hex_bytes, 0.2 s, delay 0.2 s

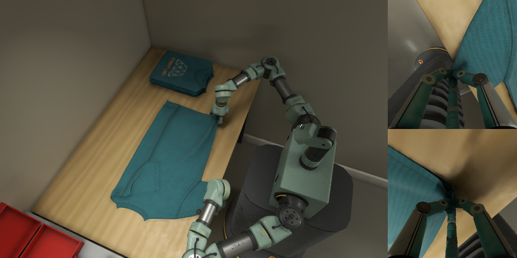R 106 1257 874, -4 100 1, 92 4 -39, 3, tips 0 -10 146, 6 6 147, -10 4 144. L 58 1252 379, -5 100 1, -92 -5 38, 1, tips 0 9 147, 7 -3 147, -7 -3 148. Base. Camera 1297, -2 84 54, 100 3 0

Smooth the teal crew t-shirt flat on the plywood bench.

800800800800800800C5F8008008008008008008008008007FC80C7E0800800800B39800800800800800800800800800800800800
